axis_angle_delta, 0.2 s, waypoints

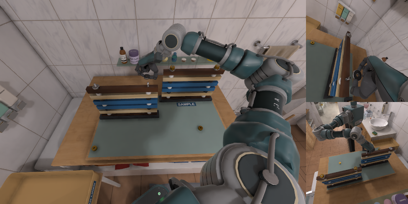R 520 -262 1163, 1 0 -100, 82 57 0, 16, tips 17 25 107, 17 68 107, 6 45 64, -10 43 57, -22 41 52. Base. Head -32 50. Camera 120 -46 1518, 55 -34 -76, -53 -85 0

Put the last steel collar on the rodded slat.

position: 0.1 0.0 -0.3; rotation: 0.07 -1.00 0.01 0.2; gripper: 0.1; thumb: 0.0 0.2 -0.1; index: 0.1 -0.4 -0.1; middle: 0.0 0.0 0.0; ring: 0.0 0.0 0.0; little: 0.0 0.0 0.0
base: 0.0 0.0 0.0
